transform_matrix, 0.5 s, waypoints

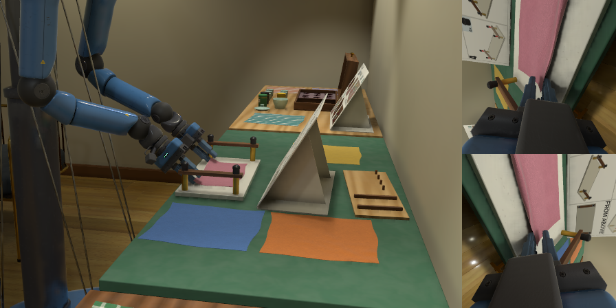R 423 -49 838, 77 1 -64, 64 0 77, 16. L 421 182 838, 77 0 -64, -64 0 -77, 16. Base. Camera 810 -1610 1338, -17 95 -26, 98 18 2
right matrix: -0.007 0.638 0.770 0.423 1.000 0.004 0.005 -0.049 0.000 0.770 -0.638 0.838; gripper: 0.016
left matrix: 0.003 -0.641 0.767 0.421 -1.000 0.000 0.004 0.182 -0.003 -0.767 -0.641 0.838; gripper: 0.016
base: 0.000 0.000 0.000

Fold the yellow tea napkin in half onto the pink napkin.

right matrix: -0.007 0.683 0.730 0.392 1.000 0.004 0.006 -0.048 0.001 0.730 -0.683 0.889
left matrix: 0.012 -0.684 0.730 0.391 -1.000 -0.006 0.011 0.180 -0.003 -0.730 -0.684 0.890
